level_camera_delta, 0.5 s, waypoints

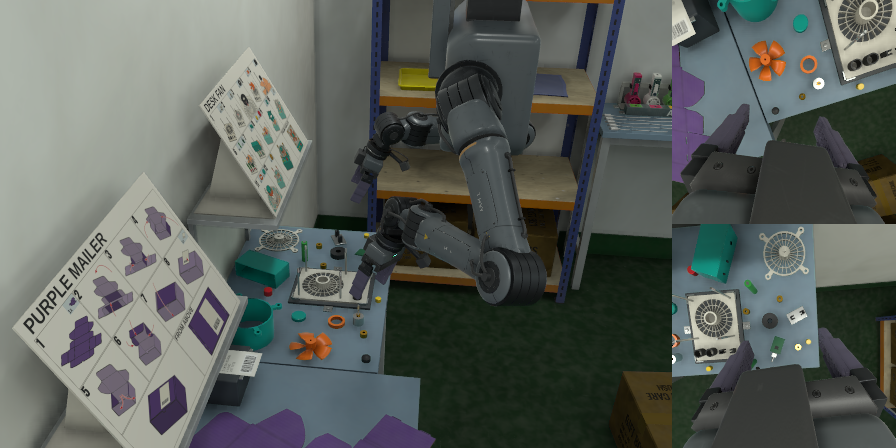R 56 930 1762, -41 91 6, 4 -5 100, 94. L 74 949 1322, -33 94 5, 60 17 78, 94. Base. Camera 1134, 0 51 86, 100 0 0

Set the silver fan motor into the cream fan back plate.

R501500501 L488578561506496488480 B500500500
